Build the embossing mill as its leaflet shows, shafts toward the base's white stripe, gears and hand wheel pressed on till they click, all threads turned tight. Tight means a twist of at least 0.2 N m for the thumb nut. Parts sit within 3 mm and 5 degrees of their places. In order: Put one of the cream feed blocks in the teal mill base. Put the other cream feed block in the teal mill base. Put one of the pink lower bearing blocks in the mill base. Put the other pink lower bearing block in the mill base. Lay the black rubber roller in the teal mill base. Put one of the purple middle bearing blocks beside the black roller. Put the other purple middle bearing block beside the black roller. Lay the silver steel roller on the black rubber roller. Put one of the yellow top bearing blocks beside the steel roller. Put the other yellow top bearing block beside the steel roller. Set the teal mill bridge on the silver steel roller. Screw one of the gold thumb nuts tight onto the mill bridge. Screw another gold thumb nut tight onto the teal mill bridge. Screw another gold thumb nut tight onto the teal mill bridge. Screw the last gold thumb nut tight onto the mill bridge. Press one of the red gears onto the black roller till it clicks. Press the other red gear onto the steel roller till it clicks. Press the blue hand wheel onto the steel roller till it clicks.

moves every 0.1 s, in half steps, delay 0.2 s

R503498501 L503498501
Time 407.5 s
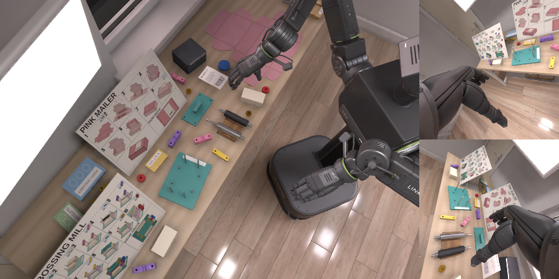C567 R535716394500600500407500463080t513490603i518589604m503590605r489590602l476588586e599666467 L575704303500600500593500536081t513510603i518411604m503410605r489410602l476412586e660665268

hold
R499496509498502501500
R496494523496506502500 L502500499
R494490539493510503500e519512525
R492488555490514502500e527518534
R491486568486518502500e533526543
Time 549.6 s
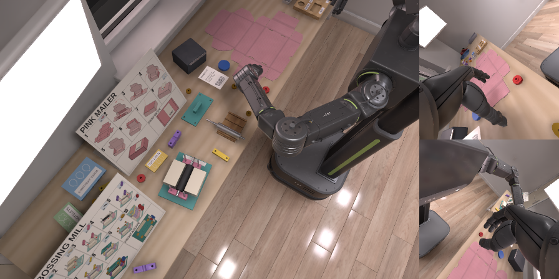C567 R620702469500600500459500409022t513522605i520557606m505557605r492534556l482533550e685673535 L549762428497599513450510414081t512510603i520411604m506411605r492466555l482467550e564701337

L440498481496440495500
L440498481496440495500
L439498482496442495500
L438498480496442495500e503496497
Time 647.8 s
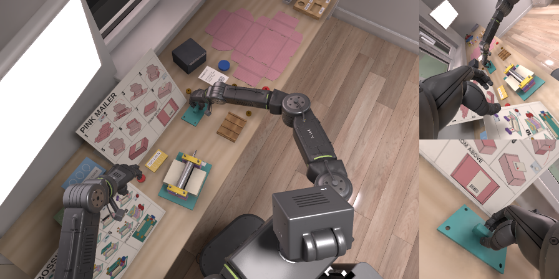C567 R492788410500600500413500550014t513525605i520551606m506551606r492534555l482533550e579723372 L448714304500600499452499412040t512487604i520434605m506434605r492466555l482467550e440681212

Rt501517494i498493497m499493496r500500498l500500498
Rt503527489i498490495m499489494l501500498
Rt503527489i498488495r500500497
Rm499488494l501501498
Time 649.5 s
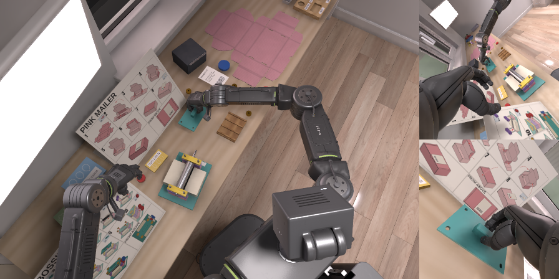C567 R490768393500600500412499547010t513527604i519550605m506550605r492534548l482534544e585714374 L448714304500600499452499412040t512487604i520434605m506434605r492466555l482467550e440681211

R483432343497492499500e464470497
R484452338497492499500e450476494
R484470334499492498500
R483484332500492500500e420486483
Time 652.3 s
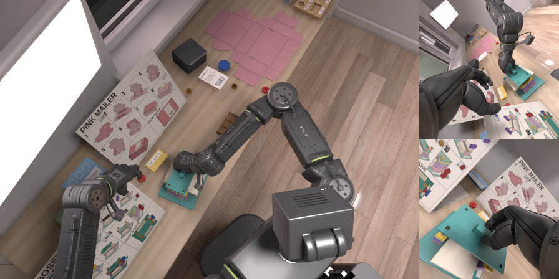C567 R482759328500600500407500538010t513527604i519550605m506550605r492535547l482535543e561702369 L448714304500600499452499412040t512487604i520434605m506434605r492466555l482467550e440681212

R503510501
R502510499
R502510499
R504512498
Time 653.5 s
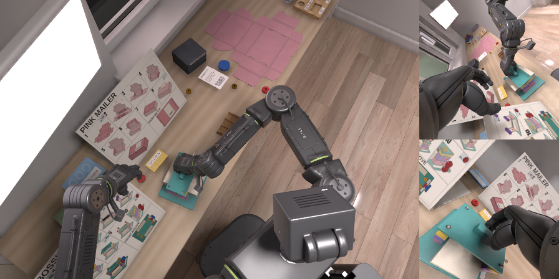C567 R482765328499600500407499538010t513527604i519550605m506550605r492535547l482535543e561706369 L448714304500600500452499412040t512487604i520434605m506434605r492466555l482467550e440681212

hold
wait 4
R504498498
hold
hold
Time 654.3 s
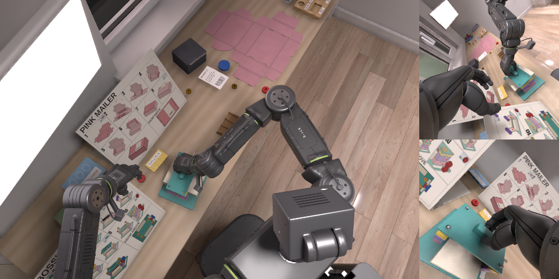C567 R482764329500600500407500538010t513527604i519550605m506550605r492535547l482535543e560706369 L448714304500600499452499412040t512487604i520434605m506434605r492466555l482467550e440681212

R503498501
hold
R503498501
hold
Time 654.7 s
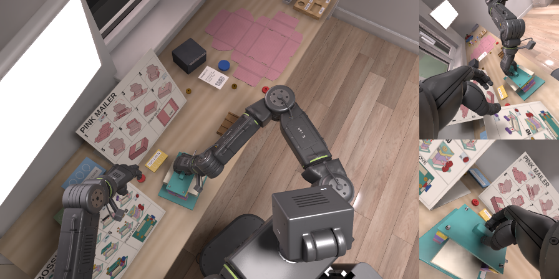C567 R482765328500600500407500538010t513527604i519550605m506550605r492535547l482535543e561706369 L448714304500600499452499412040t512487604i520434605m506434605r492466555l482467550e440681212

R500498500
R501498497
hold
R504500498
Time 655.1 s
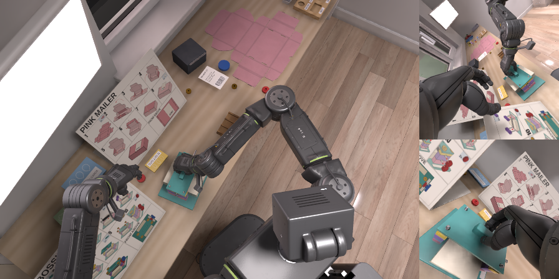C567 R482765329500600500407500538010t513527604i519550605m506550605r492535547l482535543e561706369 L448714304500600499452499412040t512487604i520434605m506434605r492466555l482467550e440681212

R503504501
R503504501
R503502501
hold
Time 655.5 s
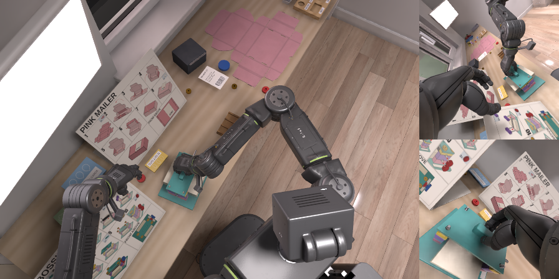C567 R482765328500600500407500538010t513527604i519550605m506550605r492535547l482535543e560706368 L448714304500600499452499412040t512487604i520434605m506434605r492466555l482467550e440681212

hold
R502498499
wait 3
R503500501t502518493i499491496m499492496r500501500
Rt500506498i500497499m500497499r500501500
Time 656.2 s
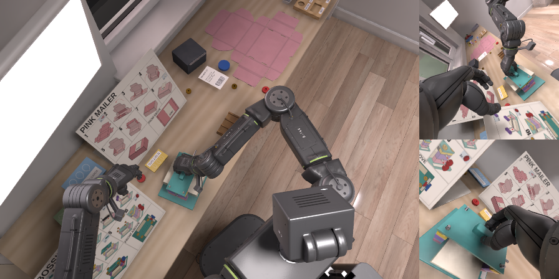C567 R482765328500600500407500538011t513526604i519550605m506550605r492536547l482535543e560706368 L448714304500600499452499412040t512487604i520434605m506434605r492466555l482467550e440681212

Rt500499500i500501500m500501500r500499500
Rt500499500i500502500m500501500r500499500
Rt500499500i499502500m500502500
Rt500498500i500502500m500502500
Rt500495500i500506500m500507500r500500501l500500501
Rt500495500r500500503l500499503
Rt500497500i500505500r500499503
Rr500499506l501499504
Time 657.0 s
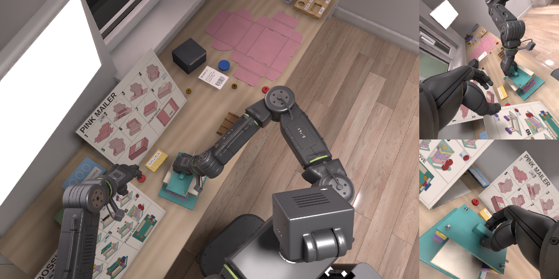C567 R482766329500600500407500538019t513522604i519554605m506554605r492535548l482535543e561707369 L448714304500600499452499412040t512487604i520434605m506434605r492466555l482467550e440681212

Rl500500503
Rt500501500m499500500
R502498499r500500502l500499503
Rl501499502
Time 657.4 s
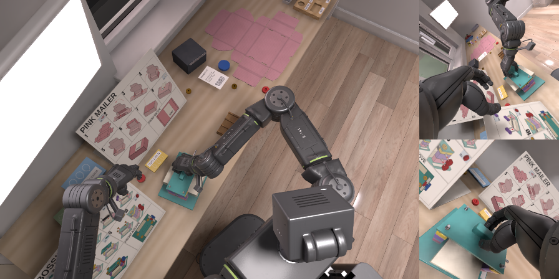C567 R482766329500600500407500538026t513519604i519559605m506559605r492534554l482534547e561707369 L448714304500600499452499412040t512487604i520434605m506434605r492466555l482467550e440681212

Ri501500500
hold
R504492500t500496500i500503500m500504500
R505466502t500493500i500507500m500507500
R514442514500502500500
R535442548500508500500t500496500
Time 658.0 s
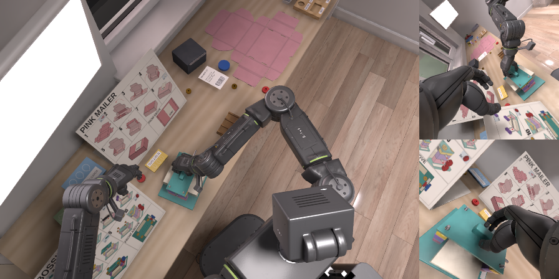C567 R482765329500600500407500538029t513518604i520561605m505561605r492534556l482533550e560706369 L448714304500600499452499412040t512487604i520434605m506434605r492466555l482467550e440681212

R561456585500516500500e589470528
R579476615500522500500e616482530
R588490626500524500500e626492524
R590498630499526498500e627500515
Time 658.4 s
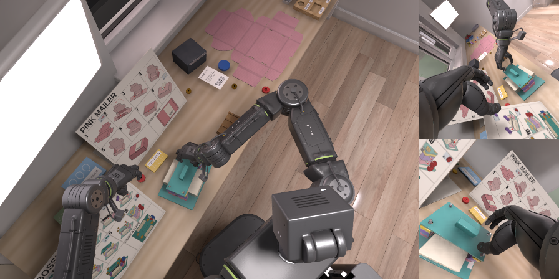C567 R488756338500600500410500543039t513513604i520566605m505565605r492534556l482533550e569701372 L448714304500600500452499412040t512487604i520434605m506434605r492466555l482467550e440681212

R590500632501526497500e621500505
R590498632502526499500e620500497
R590498632502526499500e610500490
R588498630500526500500
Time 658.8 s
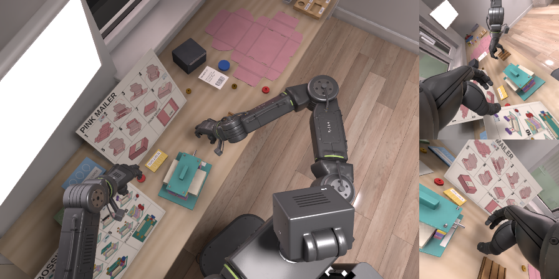C567 R504755362500600500418500557039t513513604i520566605m505565605r492534556l482533550e592700375 L448714304500600499452499412040t512487604i520434605m506434605r492466555l482467550e440681212

R588500630500524500500
R590500630502524499500
R590498632502526499500
R590498630502526499500e551502481
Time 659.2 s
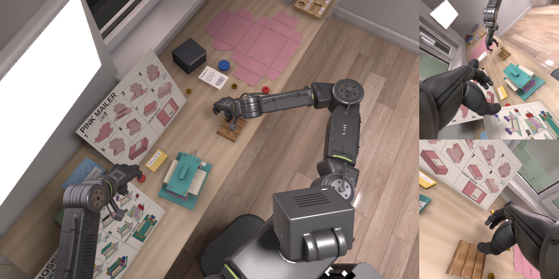C567 R520755385499600499427500568039t513513604i520566605m505565605r492534556l482533550e611701372 L448714304500600499452499412040t512487604i520434605m506434605r492466555l482467550e440681212

R588500630502526499500e537498485
R580508633502526499500
R567522632502528499500
R536550626502530499500
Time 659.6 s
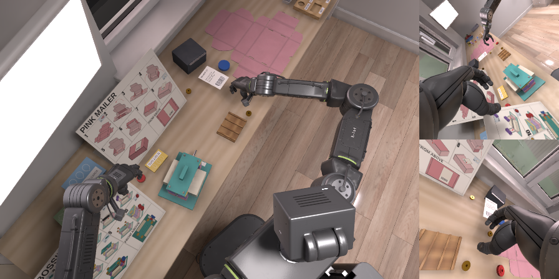C567 R535755409500600500439500579039t513513604i520566605m505565605r492534556l482533550e621702369 L448714304500600499452499412040t512487604i520434605m506434605r492466555l482467550e440681212

R501578614502530499500
R468600597502528499500
R451606576502524499500
R456594550504518498500
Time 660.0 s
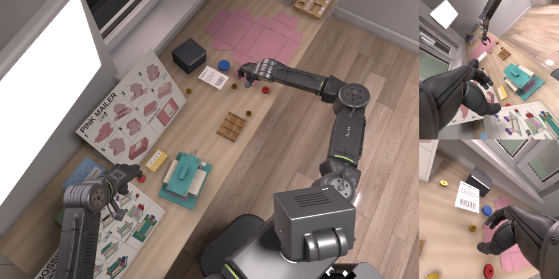C567 R541765431500600499454501589040t513513604i520566605m505566605r492534556l482533550e617704370 L448714304499600499452499412040t512487604i520434605m506434605r492466555l482467550e440681212

R468574528504512500500e424534509
R483542511
hold
hold
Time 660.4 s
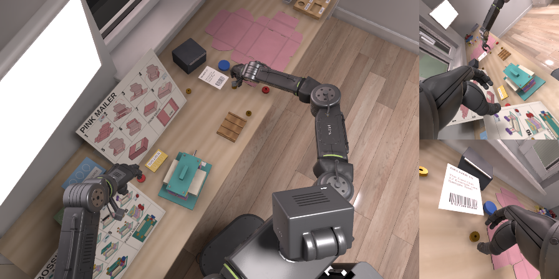C567 R535781441500600499463501593040t513513604i520566605m505566605r492534556l482533550e600712374 L448714304500600499452499412040t512487604i520434605m506434605r492466555l482467550e440681212

hold
hold
hold
hold
R498500496
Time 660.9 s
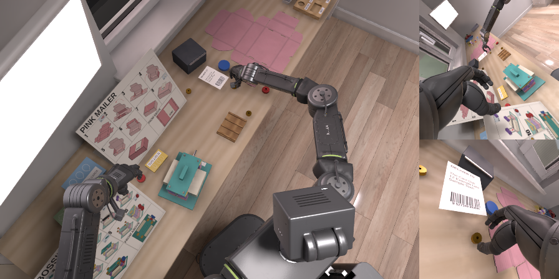C567 R534782441500600500464500593040t513513604i520566605m505566605r492534556l482533550e598712374 L448714304500600499452499412040t512487604i520434605m506434605r492466555l482467550e440681211

hold
hold
R499498498
hold
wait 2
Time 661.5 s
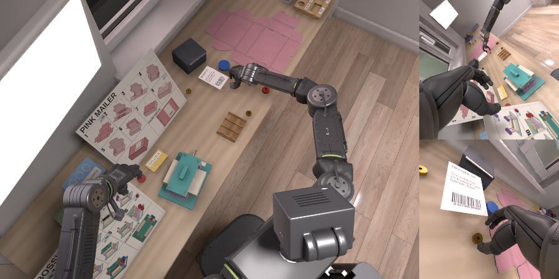C567 R533783441500600500464500593040t513513604i520566605m505566605r492534556l482533550e598712374 L448714304500600499452499412040t512487604i520434605m506434605r492466555l482467550e440681212

R501498497
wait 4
R503512497
R505526496
R505534496
R503534497
R501530497
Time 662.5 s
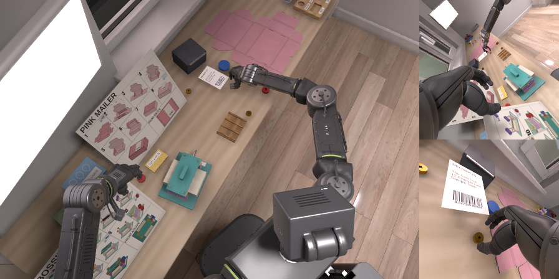C567 R534784441500600500464500593040t513513604i520566605m505566605r492534556l482533550e597713374 L448714304500600499452499412040t512487604i520434605m506434605r492466555l482467550e440681212

R503526497
R501516497
hold
hold
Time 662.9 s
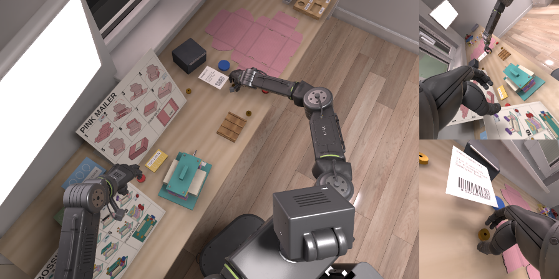C567 R534790440500600500463500593040t513513604i520566605m505566605r492534556l482533550e596716374 L448714304500600499452499412040t512487604i520434605m506434605r492466555l482467550e440681212

hold
Rt500504500i500497500m500497500
Rt500506500i500495500m500495500
Ri500495500m500495500
Rt500504500i500495500m500495500
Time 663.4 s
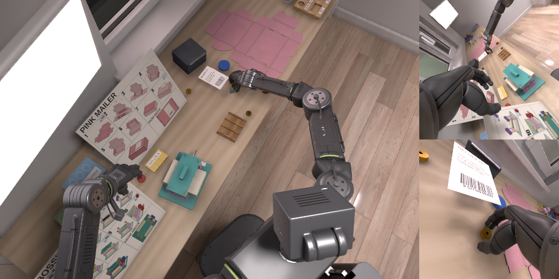C567 R534792440500600500464500593036t513515604i520564605m505564605r492534556l482533550e596717374 L448714304500600499452499412040t512487604i520434605m506434605r492466555l482467550e440681211

Rt500504500i500495500m500495500
Ri500495500m500495500
Rt500504500i500495500m500495500
Rt500504500i500495500m500495500
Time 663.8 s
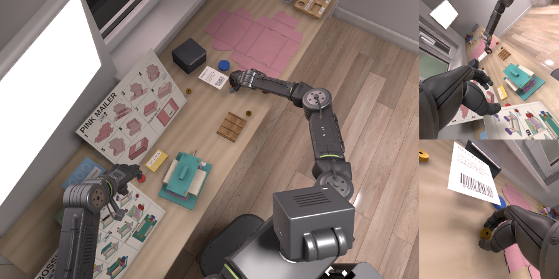C567 R534792440500600500463500593024t513521604i520558605m505557605r492534556l482533550e596717374 L448714304500600499452499412040t512487604i520434605m506434605r492466555l482467550e440681212

Rt500499500i500495500m500499500
Rt501509498i499496499m500496498r500500499
Rt502520494i498492497m500492496r500500497l500500498
Rt503528489i498489495m500488494
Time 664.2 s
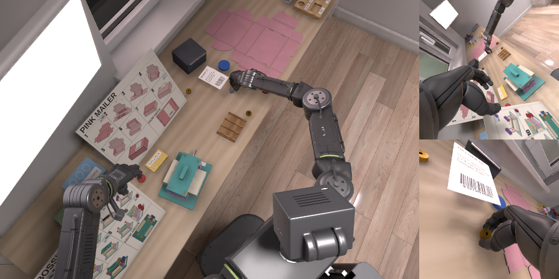C567 R534791440500600500463500593020t513521605i520554606m505554606r492534556l482533550e596717374 L448714304500600499452499412040t512487604i520434605m506434605r492466555l482467550e440681212

hold
Rt502526490i498487496m499487495r500500498l501500498
Rt501518494i498491497m499490496r500500498
Rr500500498l500500498
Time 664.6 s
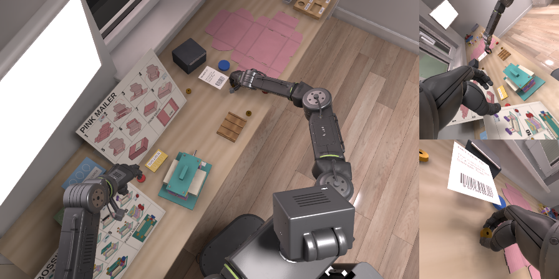C567 R534792440500600500463500593016t513524604i520553605m506554605r492534553l482533548e596717374 L448714304500600499452499412040t512487604i520434605m506434605r492466555l482467550e440681212

Ri499491497r499500498l500500498
Rt501518494r499500498
R501494497
R501472497r500501498l500501498
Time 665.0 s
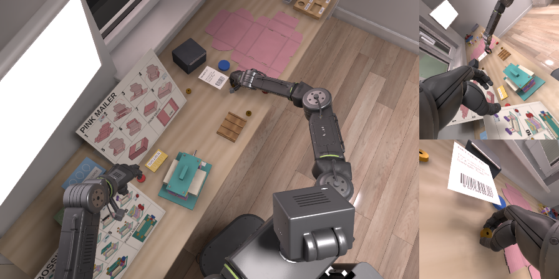C567 R534792440500600500463500593017t513524604i520554605m505554605r492534550l482533545e596717374 L448714304500600499452499412040t512487604i520434605m506434605r492466555l482467550e440681211

R504444494
R518412480500494500500
R532388461500486500500t501519494i498490497m500489496r500501499l500501499e579440493
R542372440500478500500t502522492i498489496m500488495
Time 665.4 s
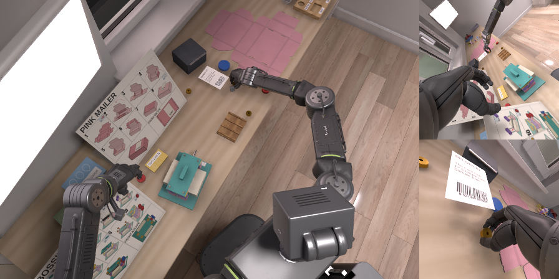C567 R534786440500600500463500593017t513524604i520553605m505554605r492534548l482534543e597715374 L448714304500600499452499412040t512487604i520434605m506434605r492466555l482467550e440681211

R539370421497472499500t502524490i498488496m500487494r500501499
R512388398497468499500t503526490i498488496m499486494r500501499
R479412379497464499500
R442446368497466499500
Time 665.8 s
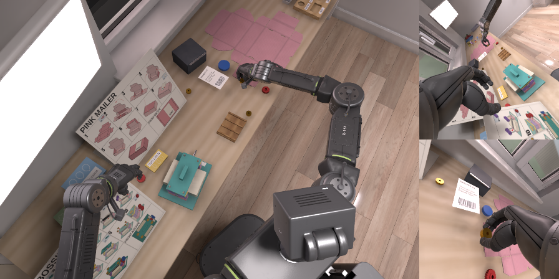C567 R541764429500600501451499587016t513524604i521553605m506554605r492535547l482535543e614705371 L448714304500600499452499412040t512487604i520434605m506434605r492466555l482467550e440681211

R416474368497468499500
R402492367497470499500e455492516
R398498367498470501500e435490520
R396498367498470501500e422490521
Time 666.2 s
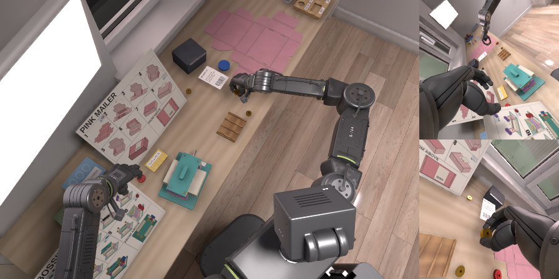C567 R530755407501600501435500576016t513524604i520553605m505554605r492536547l482535543e619702370 L448714304500600499452499412040t512487604i520434605m506434605r492466555l482467550e440681212

R398500367498470501500e415490520
R398498367498470501500
R399498369498470501500
R397498369498472501500
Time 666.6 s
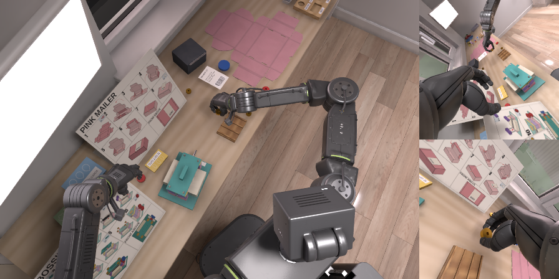C567 R511755384500600501422500563016t513524604i520553605m505554605r492536547l482535543e607700373 L448714304500600499452499412040t512487604i520434605m506434605r492466555l482467550e440681212

R399500369498472501500e378496498
R400502372498472501500
R408508382498474501500
R434524412498480501500
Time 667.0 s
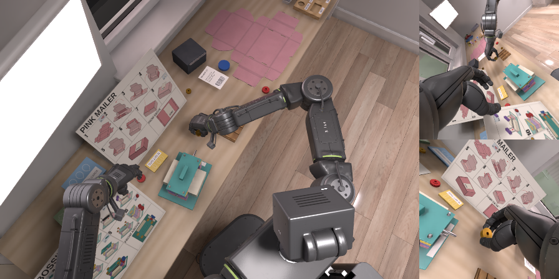C567 R493755361501600500413501548016t513524604i520553605m505554605r492536547l482535543e587700375 L448714304499600499452499412040t512487604i520434605m506434605r492466555l482467550e440681212

R464542448
R487536479501494502500
hold
R502504499t502519494i498492498m500490496
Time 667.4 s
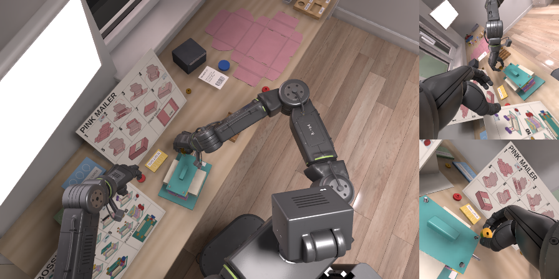C567 R481760347501600500408501539016t513524604i520553605m505554605r492536547l482535543e570702372 L448714304500600499452499412040t512487604i520434605m506434605r492466555l482467550e440681212

Rt502518494
Ri498491497
hold
hold
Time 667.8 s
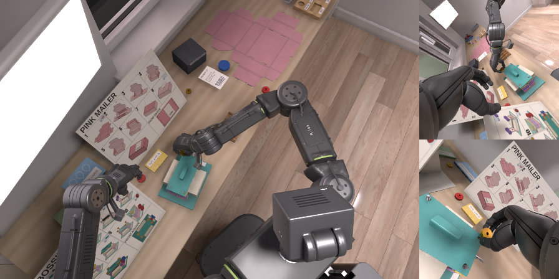C567 R481762347501600500407500538017t513524604i520553605m505554605r492536547l482535543e569704372 L448714304500600499452499412040t512487604i520434605m506434605r492466555l482467550e440681212

R504498500
R505498502
hold
hold
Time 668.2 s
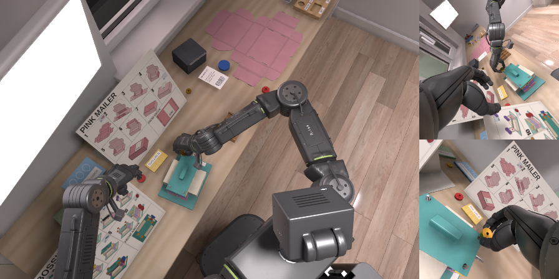C567 R481762347501600500407500538017t513524604i520553605m505554605r492536547l482535543e569704372 L448714304500600499452499412040t512487604i520434605m506434605r492466555l482467550e440681212

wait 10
R503502497
R506504493
R507508491498500501500
R506510493
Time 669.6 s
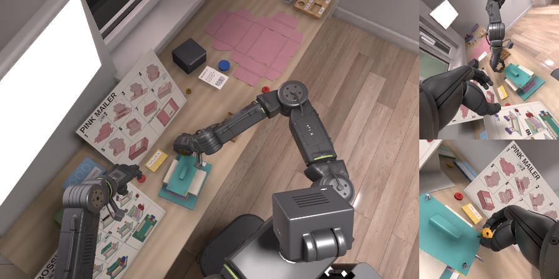C567 R481762347501600500407500538017t513524604i520553605m505554605r492536547l482535543e570704372 L448714304500600499452499412040t512487604i520434605m506434605r492466555l482467550e440681212

R503510497
R502512499e496500500
R502512499
R504510498
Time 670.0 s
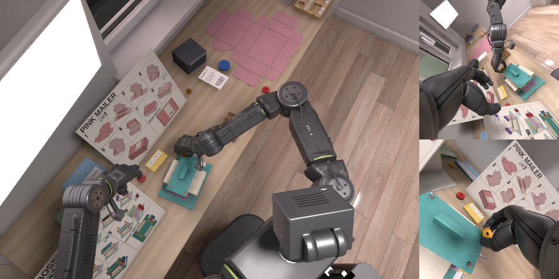C567 R482764346500600499407500538017t513524604i520553605m505554605r492536547l482535543e570705372 L448714304500600499452499412040t512487604i520434605m506434605r492466555l482467550e440681212

hold
Rt501519494
Rt501521493i499490497m500488495
Rt501524491i499488496m500487494
Rt502523491i498489496
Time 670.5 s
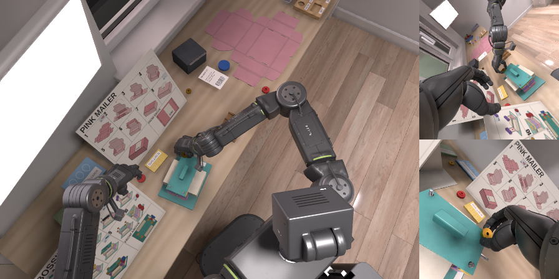C567 R482765346500600499407500538017t513524604i520553605m505554605r492536547l482535543e570705372 L448714304500600499452499412040t512487604i520434605m506434605r492466555l482467550e440681212

R502498499t501511497i499495499m500494498
R500498500t500499500i499501500m499500500
R498498501t500499500i500501500m499501500
R496498502t500499500i500502500m500502500
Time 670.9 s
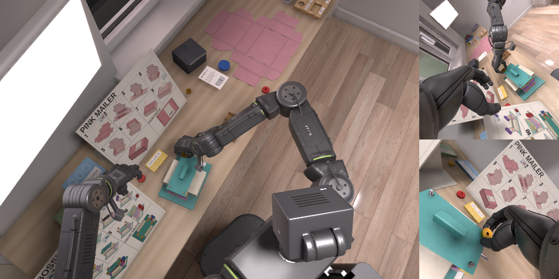C567 R482765346500600499407500538017t512524604i520553605m505554605r492536547l482535543e570705372 L448714304500600499452499412040t512487604i520434605m506434605r492466555l482467550e440681212

R497498503t501499500i500503500m500502500
R495498504t501498500i500504500m500503500
hold
R497498499t500501499
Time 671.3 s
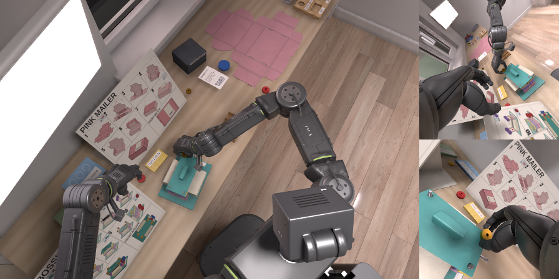C567 R481765346500600499407501538023t512520605i520555605m505556606r492536547l482535543e569705372 L448714304500600499452499412040t512487604i520434605m506434605r492466555l482467550e440681212

R495498493m500501500
R489498489
R483500490t501504499
R478500494t501505499
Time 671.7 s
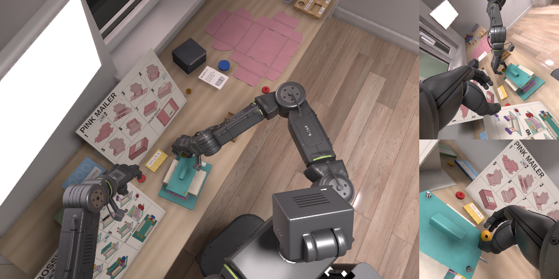C567 R480765346500600499407501538029t512516604i520558605m504558605r492536547l482535543e568705371 L448714304500600499452499412040t512487604i520434605m506434605r492466555l482467550e440681212

R477500503
R479498511501500502500t501508499
R485500521t499510499
R492500527t497510499
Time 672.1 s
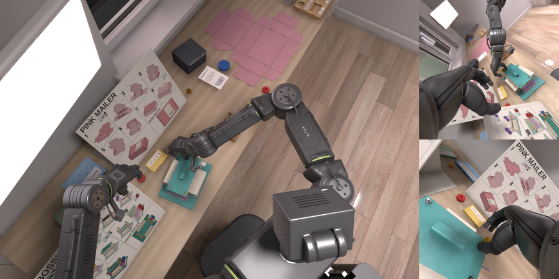C567 R477765345501600499407501538032t514514604i520558605m504559606r492536547l482535543e565706370 L448714304500600499452499412040t512487604i520434605m506434605r492466555l482467550e440681212

R503500529t495509499
R516500528t491506499
R526500522t491501500
R531502511t491496501
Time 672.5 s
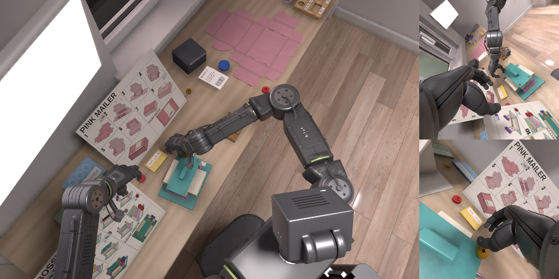C567 R474765348500600499407500538021t519524603i520558605m504559606r492536547l482535543e564706370 L448714303500600500452499412040t512487604i520434605m506434605r492466555l482467550e440681212

R530502499t494492501
R528502489t496489502
R521500478t499488502
R513500473t502488502e493494499
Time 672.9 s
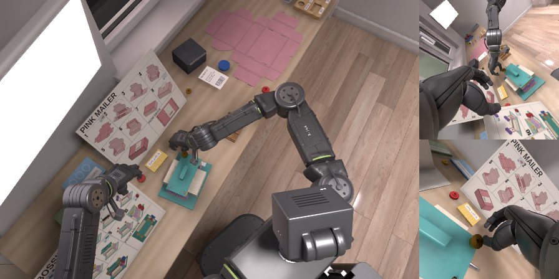C567 R478765351500600500408500538016t509530602i520558605m504559606r492536547l482535543e569706372 L448714304500600499452499412040t512487604i520434605m506434605r492466555l482467550e440681212

R501500471t505490502e484494493
R491500473t507494501e478496494
R482498483t506498500e475502491
R477500492t504501500
